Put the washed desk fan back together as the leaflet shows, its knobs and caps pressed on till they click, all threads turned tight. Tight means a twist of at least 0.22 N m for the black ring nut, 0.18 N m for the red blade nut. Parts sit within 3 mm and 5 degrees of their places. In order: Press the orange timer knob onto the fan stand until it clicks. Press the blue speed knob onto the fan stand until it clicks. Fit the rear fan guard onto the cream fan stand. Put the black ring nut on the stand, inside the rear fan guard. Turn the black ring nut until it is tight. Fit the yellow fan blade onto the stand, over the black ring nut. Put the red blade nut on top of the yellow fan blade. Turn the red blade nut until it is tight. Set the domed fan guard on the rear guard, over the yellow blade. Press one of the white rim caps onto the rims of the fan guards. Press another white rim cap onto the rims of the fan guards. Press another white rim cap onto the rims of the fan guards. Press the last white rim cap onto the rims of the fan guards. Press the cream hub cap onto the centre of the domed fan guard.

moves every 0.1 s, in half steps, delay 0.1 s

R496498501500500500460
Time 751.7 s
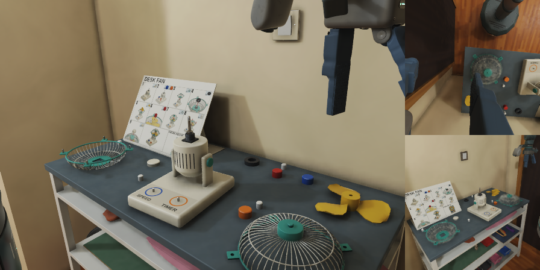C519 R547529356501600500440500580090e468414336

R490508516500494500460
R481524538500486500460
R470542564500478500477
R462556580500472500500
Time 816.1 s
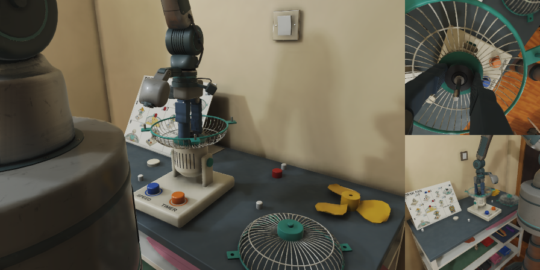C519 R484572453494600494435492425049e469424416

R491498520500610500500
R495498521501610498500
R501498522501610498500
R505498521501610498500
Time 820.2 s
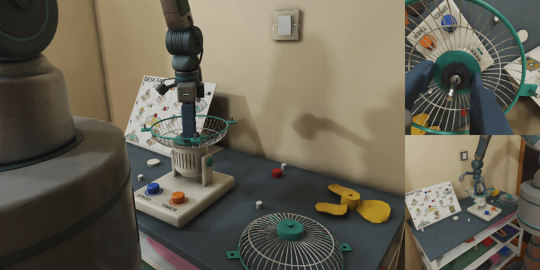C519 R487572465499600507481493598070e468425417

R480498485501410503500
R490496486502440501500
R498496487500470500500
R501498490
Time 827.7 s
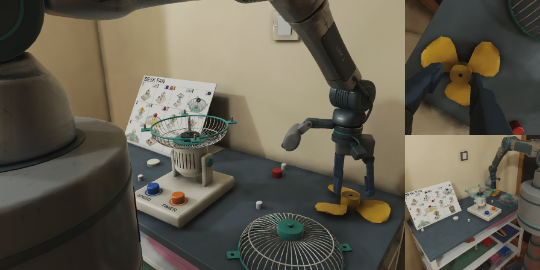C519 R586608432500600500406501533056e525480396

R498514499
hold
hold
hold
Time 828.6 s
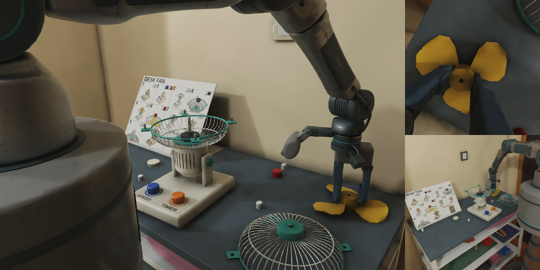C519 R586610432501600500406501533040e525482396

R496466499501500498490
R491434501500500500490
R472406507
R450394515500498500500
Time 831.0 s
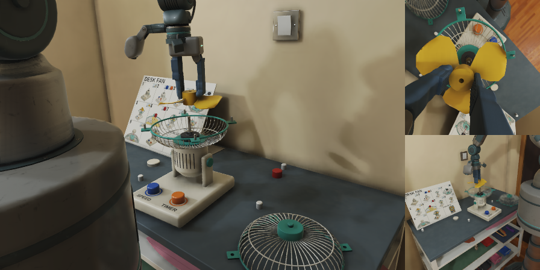C519 R483546464502600499404502527040e459411405

hold
hold
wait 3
R500498494
hold
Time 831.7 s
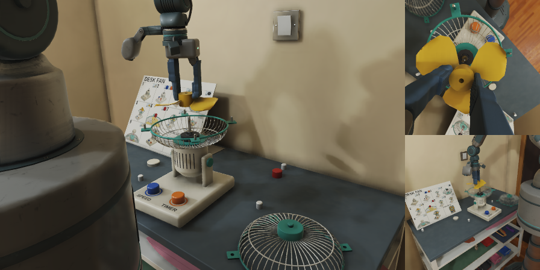C519 R482546464501600500404501527040e459411405

hold
hold
R504498482500498500500
R506500470500496500500
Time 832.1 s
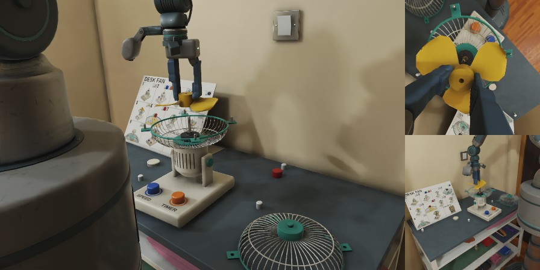C519 R482547464501600500404501526040e460411405

R506500470
R503500478
R501508485
R500516494
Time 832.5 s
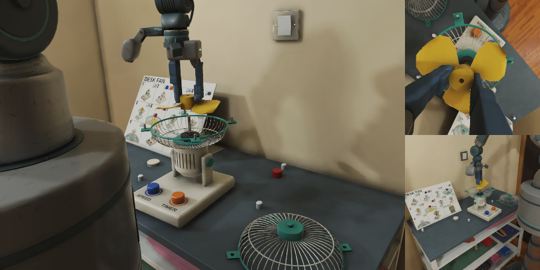C519 R483548459501600500403501525040e460410403

R501520498
R501520498
R499516496
R499512496
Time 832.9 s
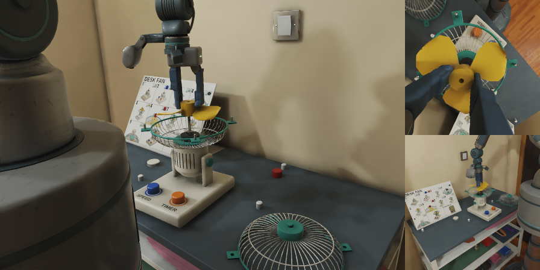C519 R484553459501600499403501525040e461412406

R502510494503500503500
R505510493504500508500
R506508494502500507500
R506508496501500503500
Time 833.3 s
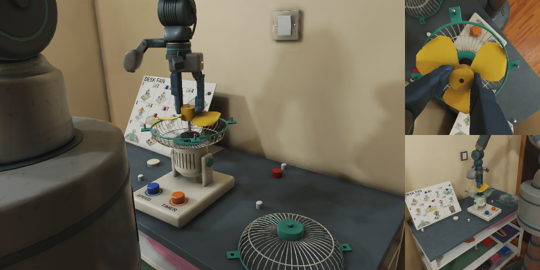C519 R484555458497600502403496525040e464414407

R506508496500500500500
R505506498
R503506497
R503506497499500496500
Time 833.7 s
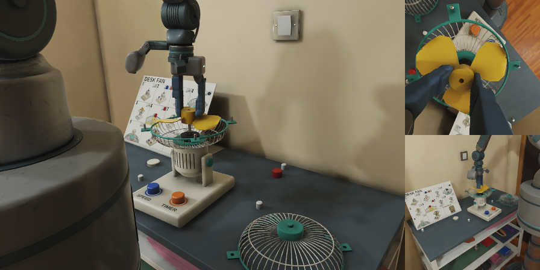C519 R483557458495600501403495524040e465415408

R503504497
hold
hold
hold
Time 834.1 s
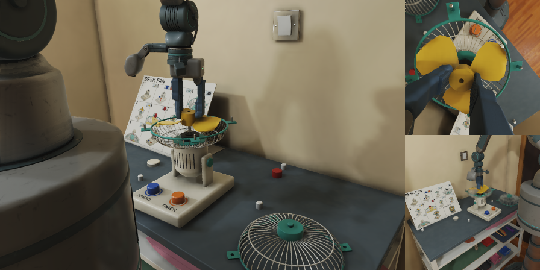C519 R483558458497600501403497524040e464415408

R501508496498500495500
R499518496497500490500
R499522497
R499516496
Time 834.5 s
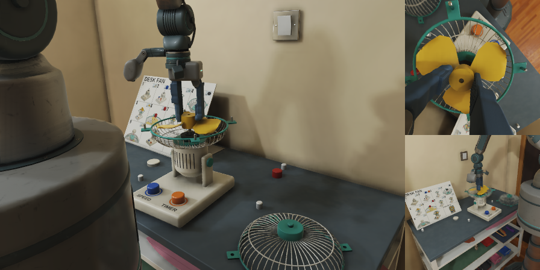C519 R483562459501600499403501524040e464417411

R501510496
R501508496
hold
hold
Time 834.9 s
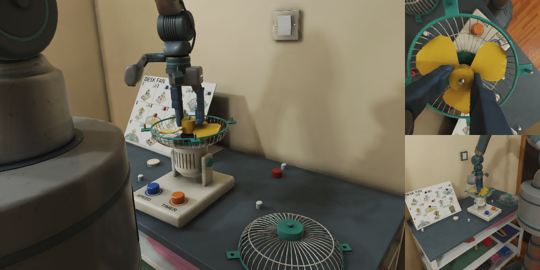C519 R483564458501600500403501524040e464419412

R499500496501500498512
hold
hold
hold
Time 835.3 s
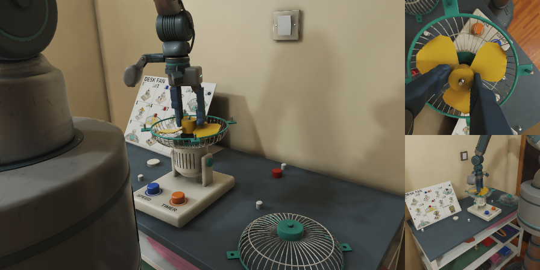C519 R483564458501600500403501524052e464419412

hold
R499494497
R496486499
R496466499
R501450498500498500500
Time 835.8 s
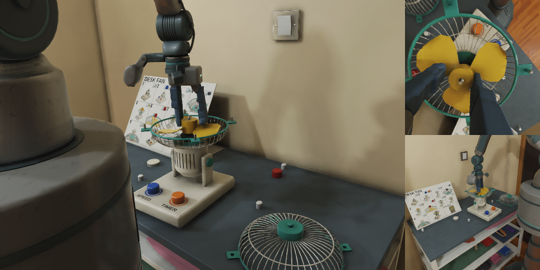C519 R483562459501600500403501524052e463417410

R518448502500488500500
R541454510500472500500
R573464521499452502500
R598474528499434502500
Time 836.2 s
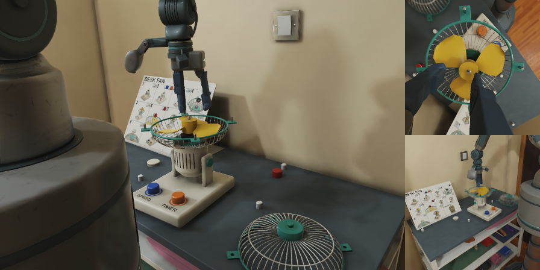C519 R489552461501600500400501509052e465414406

R610492530500422500500
R611508528501416498500
R608526525501416498500
R605542522502416501500
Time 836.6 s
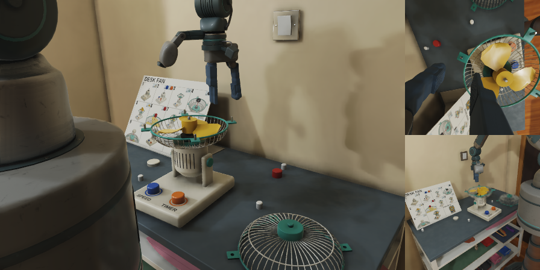C519 R513552467500600500412501452052e478423409

R598558517503418499500
R593568513501420498500
R586578509501422498500
R579586504503426499500
